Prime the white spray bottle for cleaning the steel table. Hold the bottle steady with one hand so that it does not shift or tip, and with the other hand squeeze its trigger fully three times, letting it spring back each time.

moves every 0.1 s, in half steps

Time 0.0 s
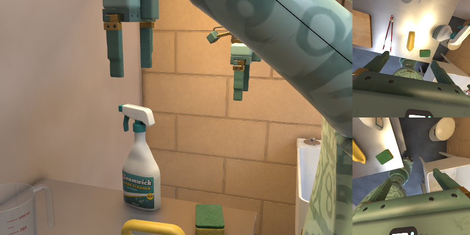C516 R542546467501600500530500595110e594507515 L481521401500600499531501595110e503481334

hold
R496502500499496503500 L502506504501500502500
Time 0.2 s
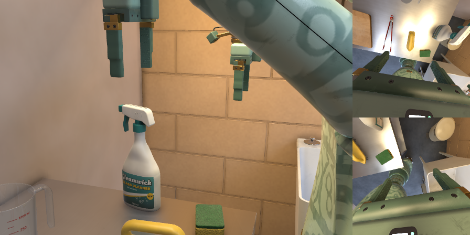C516 R542546467500600500530500595110e594507515 L481521401500600499531501595110e503481334

R485504501497492508500 L503516510503502505500
R471508501495486516500 L505530520505502511500
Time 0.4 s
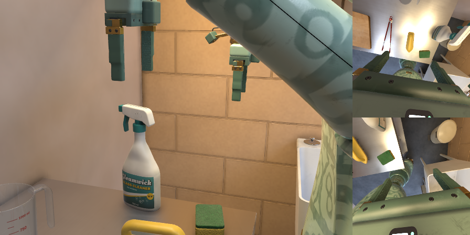C516 R540547467497600498527503596110e594508516 L481524403497600500532500595110e502482334

R459510503492480524500 L507542528507502514500
R453512505491476527500 L508546534509504518500
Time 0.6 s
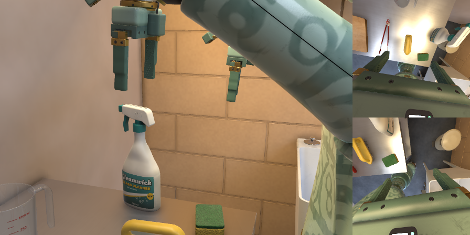C516 R536548467488599494518508598110e594511517 L482529406492600503532500595110e501484334

R453512504492476529500 L509550536509504518500
R453512504490476530500 L508550534509504518500
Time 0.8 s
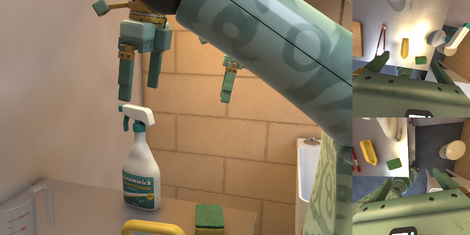C516 R530550467479597490508513599110e595514518 L483534410485599506534499594110e499486335

R452512502490476530500 L507550532509504518500
R453512504492476529500 L508548534509504518500
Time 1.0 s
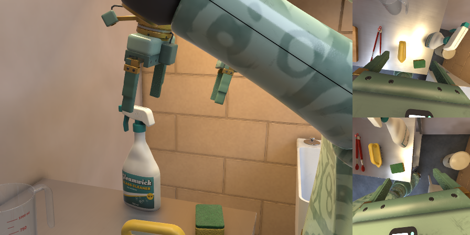C516 R525551468470594484498517599110e597518518 L483539413478597510535499594110e498488336

R453512504492476529500 L508548534509504518500
R453512501490474530500 L508548534507504519500
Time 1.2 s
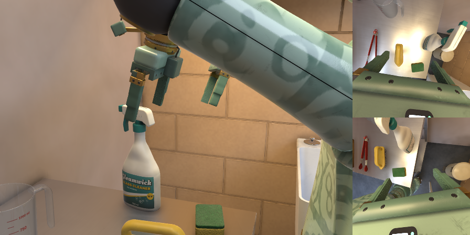C516 R520552468462590478487519597110e598521519 L484545417472595513537498593110e497491337

R453510501490474530500 L510548533507504519500
R454510503490476530500 L510548533509504518500
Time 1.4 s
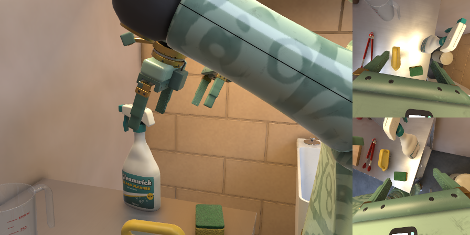C516 R515553468456585470476521595110e600523519 L485550421466593516538499592110e496492340

R454510503490476530500 L508548534509504518500
R455510500492476529500 L508548534509504518500
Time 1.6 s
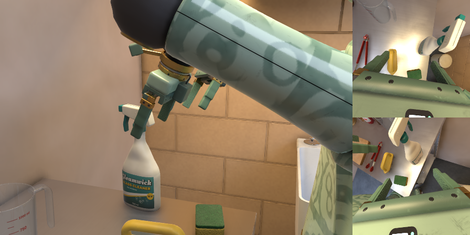C516 R510554468450579464466521592110e601526519 L486555424460590519540498592110e495495343

R455510500492476529500 L508548534509506518500
R455510500489476528500 L509548531509504518500
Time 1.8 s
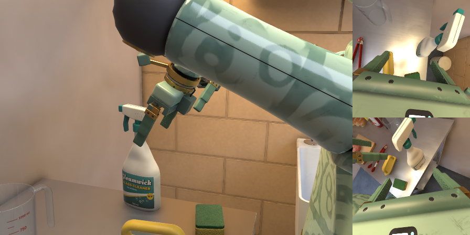C516 R506556468446572457456520588110e601527519 L486560428455586523542498591110e495497346

R455510500489476528500 L510548533509504518500
R457510499490474530500 L511548535509504518500e500532540
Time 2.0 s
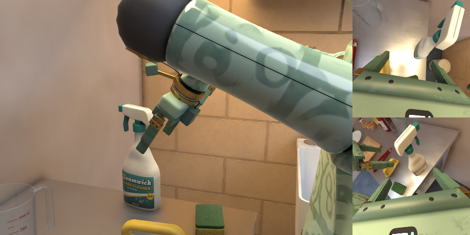C516 R501557468444565449446518582110e600529519 L487565432449582526543498590110e495499350

R458508501490474530500 L508548534507504519500e503530541
R458508501490476530500 L507548532507504519500
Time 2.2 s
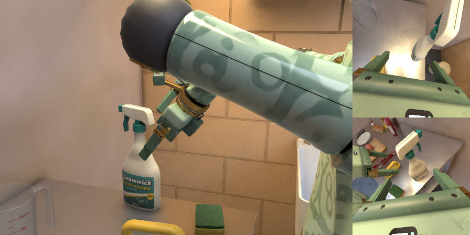C516 R496558469442557441437515576110e598531519 L488570435444578529544499590110e496502354

R458508501490476530500 L510546533509504518500
R460510500492476529500 L510546533509504518500
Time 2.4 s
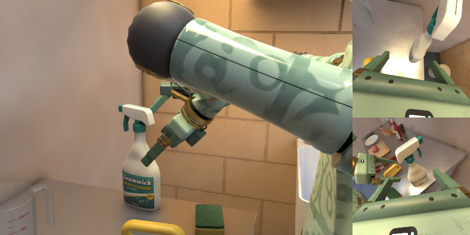C516 R492559469442549434429511570110e595534519 L489575439440573532546499589110e497505359

R460508500492476529500 L510546533509504518500
R464508500491478527500 L508544530508504516500
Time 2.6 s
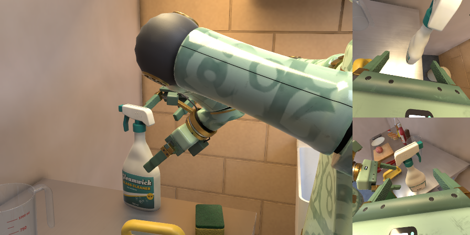C516 R487560469444541428423505563110e591537518 L490580442436568535547499588110e498508364

R470506499493480521500 L508536525507504514500
R477504498496484518500 L507528519505504511500
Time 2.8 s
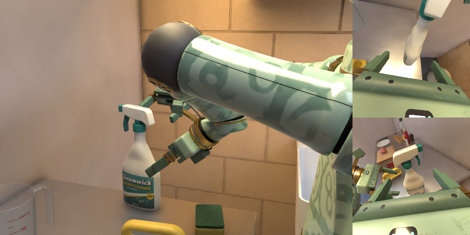C516 R484560469446535423418501557110e587541517 L491584445433564537548500588110e500511368

R484502499496490513500e478528491 L504518513504502507500
R490502498497494508500e487524493 L504510507503500505500
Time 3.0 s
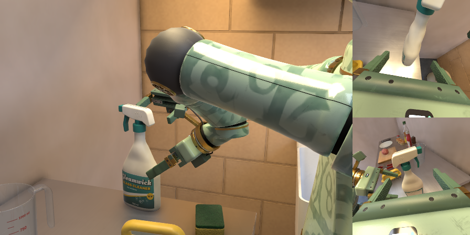C516 R483561469447531421416498555110e584543516 L491586446432562538549500587110e501513370

hold
L502500499
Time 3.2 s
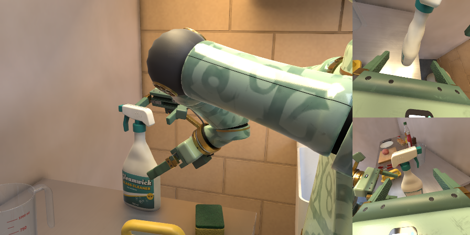C516 R482561469448531420416498554110e583545516 L491586447431561539549500587110e502513371

hold
hold
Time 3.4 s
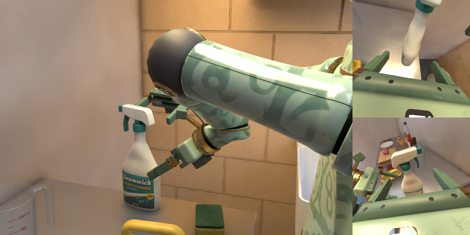C516 R482561469448531421416498554110e583545516 L491586447431561539549500587110e502513372

hold
R497502495500500500486 L489510505498500501494
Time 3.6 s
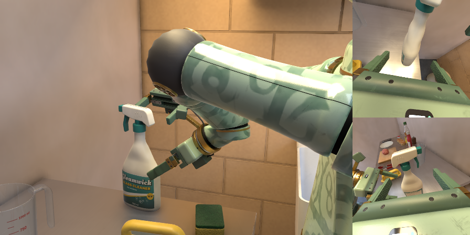C516 R482561469448531421416498554110e583545516 L491587447431561539549500587110e502513371

R493504486500500500475 L476522510498502501481
R486506476e486518494 L462538517
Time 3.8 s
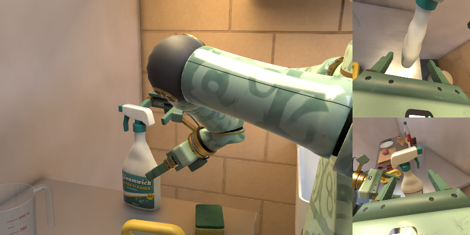C516 R481561467448531421416498554085e583545516 L488590448431561538549501587091e501515372

R482508469500500500490e484526490 L453544521500500500488
R479514462500502500500e478530487 L453544523
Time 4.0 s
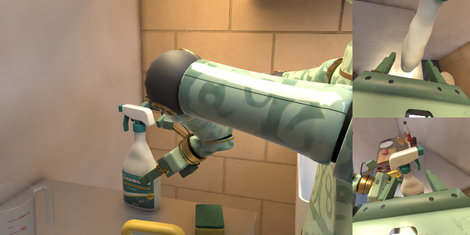C516 R479562464448531421416498555075e580548515 L482595451431562538549501587079e501520372

R475514459e474528484 L463534521500500500487
R477514458 L474524515
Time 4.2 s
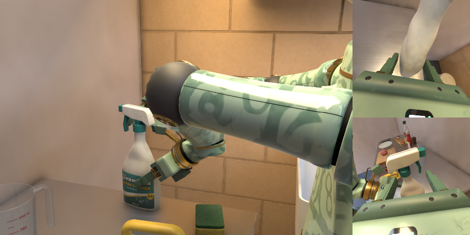C516 R476564459447531421417498555075e578551513 L479598453431562538549501587066e501525373

R477512462 L480516510502502499492
R480510470 L489508505
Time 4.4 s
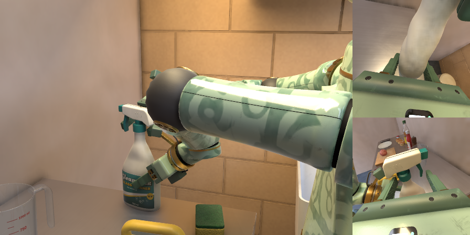C516 R474565456447531421417498555075e575553512 L477600454431562539549500587058e501527373

R486508476500500500496 L498504501500500500494
R491506482
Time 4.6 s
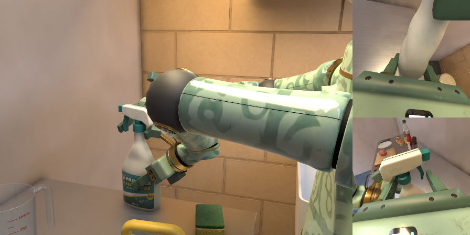C516 R473566453447531421416498555071e573554510 L476600454431562538549501587056e501528373

R494504487
R496502493
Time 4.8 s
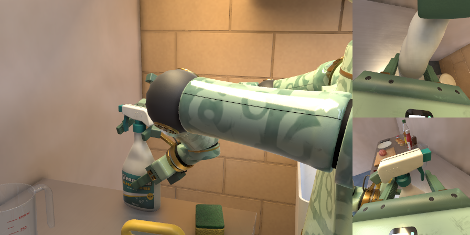C516 R472567452447531421416498555071e572554510 L476600454431562539549500587056e501528373

L502500499500500500495
R500498500
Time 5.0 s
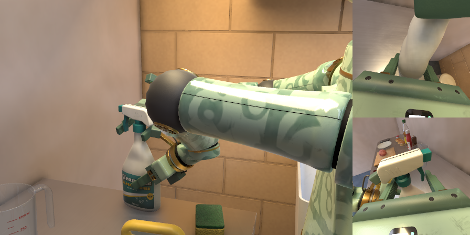C516 R472567452447531421417498555071e572554510 L476600454431562539549500587056e501528373

hold
hold
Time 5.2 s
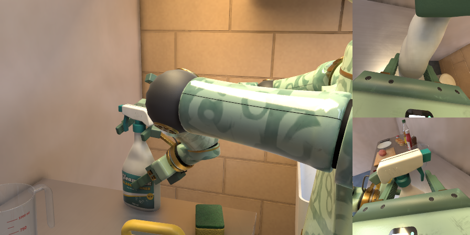C516 R472567452447531421417498555071e571554510 L476600454431562539549500587056e501528373

hold
hold
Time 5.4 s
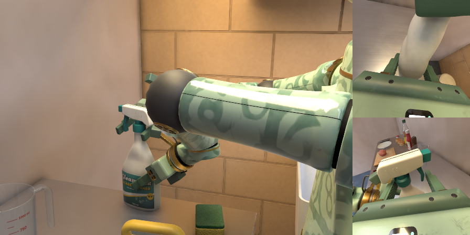C516 R472567452447531421417498555071e571554510 L476600454431562539549500587056e501528373

hold
R502498499
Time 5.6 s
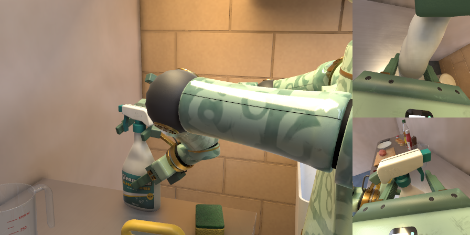C516 R472567452447531421417498555071e571554510 L476600454431562539549500587056e501528373

hold
R502498499
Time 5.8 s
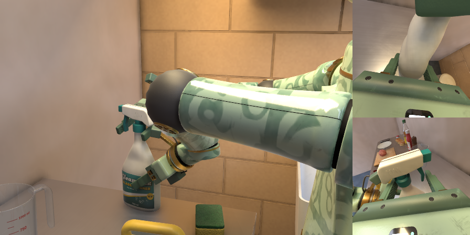C516 R472567452447531421417498555071e572554510 L476600454431562539549500587056e501528373

hold
hold
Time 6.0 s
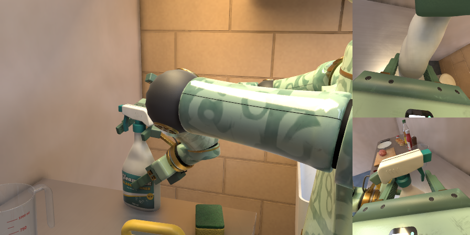C516 R472567452447531421417498555071e572554510 L476600454431562539549500587056e501528373

R503498496500500500483
R506498495500500500471
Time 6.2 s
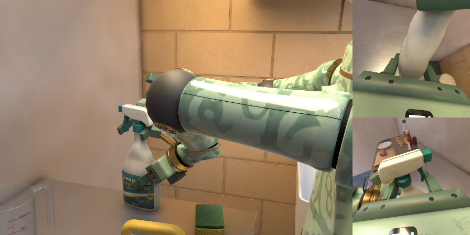C516 R472567451447531421416498555053e572554510 L476600454431561539549500587057e501528373

R508500494
R505500497
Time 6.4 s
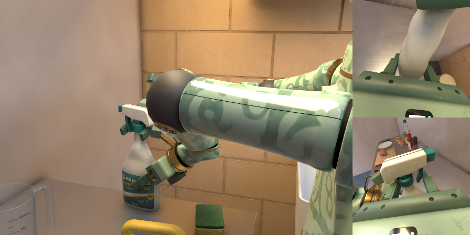C516 R473567451447531421417498555053e572554510 L476600454431561539549501587056e501528373

hold
hold
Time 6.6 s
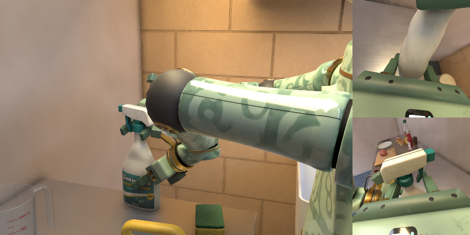C516 R473567451447531421417498555053e572554510 L476600454431561539549500587056e501527373

hold
hold
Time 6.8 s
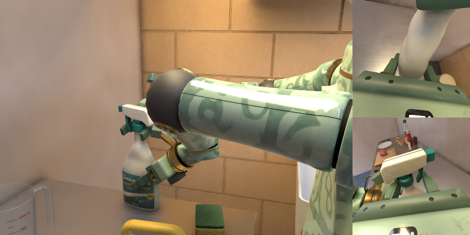C516 R473567451447531421417498555053e573554510 L476600454431561539549501587056e501527373

R501500497502500499510
R500500500502500499508
